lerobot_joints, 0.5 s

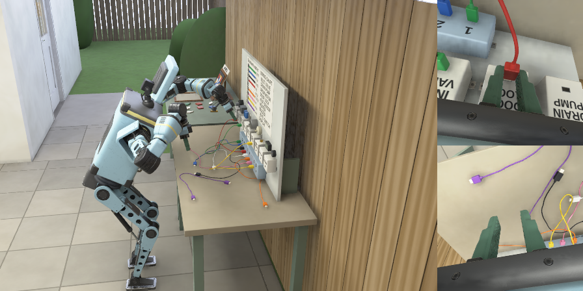R joints 148 84 -72 131 -65 114 -128, 320 -378 254, 21 0 -98, -1 100 0, 30. L joints 144 33 -108 85 -93 69 -127, 670 198 184, 50 1 -87, 0 100 1, 19. Torso joints 376. Base. Camera 185 -2397 1160, 13 90 -41, 99 -14 0
{"right_j1.pos": 148.0, "right_j2.pos": 84.3, "right_j3.pos": -72.5, "right_j4.pos": 131.0, "right_j5.pos": -64.7, "right_j6.pos": 113.7, "right_j7.pos": -128.1, "right_grip.pos": 27, "left_j1.pos": 144.1, "left_j2.pos": 32.8, "left_j3.pos": -107.9, "left_j4.pos": 84.9, "left_j5.pos": -92.9, "left_j6.pos": 69.4, "left_j7.pos": -126.8, "left_grip.pos": 17, "t1.pos": 376.5, "forward.pos": 0.0, "left.pos": 0.0, "turn_left.pos": 0.0}

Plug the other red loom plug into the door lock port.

{"right_j1.pos": 147.7, "right_j2.pos": 84.0, "right_j3.pos": -72.8, "right_j4.pos": 130.6, "right_j5.pos": -65.2, "right_j6.pos": 113.5, "right_j7.pos": -128.4, "right_grip.pos": 27, "left_j1.pos": 142.2, "left_j2.pos": 30.0, "left_j3.pos": -107.2, "left_j4.pos": 78.2, "left_j5.pos": -92.1, "left_j6.pos": 68.8, "left_j7.pos": -130.7, "left_grip.pos": 0, "t1.pos": 376.5, "forward.pos": -0.3, "left.pos": 0.0, "turn_left.pos": 0.0}
